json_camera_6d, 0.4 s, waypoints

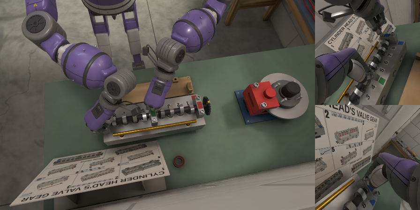R -184 78 727, -3 36 93, -83 51 -22, 0, tips 11 38 124, 17 58 125, 7 45 63, -10 44 55. L -17 -2 763, -2 36 93, 37 -86 35, 0, tips 20 -37 124, 16 -58 125, 6 -45 62, -10 -43 56. Base. Camera 868, 3 -36 -93
{"right": {"position": [-0.184, 0.078, 0.727], "rotation": [0.559, 0.778, -0.289, -0.829, 0.513, -0.223], "gripper": 0.000, "thumb": [0.011, 0.038, 0.124], "index": [0.017, 0.058, 0.125], "middle": [0.007, 0.045, 0.063], "ring": [-0.010, 0.044, 0.055]}, "left": {"position": [-0.017, -0.002, 0.763], "rotation": [-0.929, -0.352, 0.116, 0.370, -0.863, 0.345], "gripper": 0.000, "thumb": [0.020, -0.037, 0.124], "index": [0.016, -0.058, 0.125], "middle": [0.006, -0.045, 0.062], "ring": [-0.010, -0.043, 0.056]}, "base": [0.000, 0.000, 0.000]}

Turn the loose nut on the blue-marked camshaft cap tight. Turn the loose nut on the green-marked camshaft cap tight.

{"right": {"position": [-0.184, 0.077, 0.726], "rotation": [0.557, 0.778, -0.289, -0.830, 0.512, -0.221], "gripper": 0.000, "thumb": [0.026, 0.080, 0.098], "index": [0.024, 0.021, 0.102], "middle": [0.007, 0.044, 0.063], "ring": [-0.010, 0.043, 0.055]}, "left": {"position": [-0.019, -0.002, 0.761], "rotation": [-0.928, -0.354, 0.116, 0.372, -0.862, 0.344], "gripper": 0.000, "thumb": [0.017, -0.077, 0.100], "index": [0.025, -0.018, 0.099], "middle": [0.006, -0.045, 0.062], "ring": [-0.010, -0.043, 0.056]}, "base": [0.000, 0.000, -0.001]}
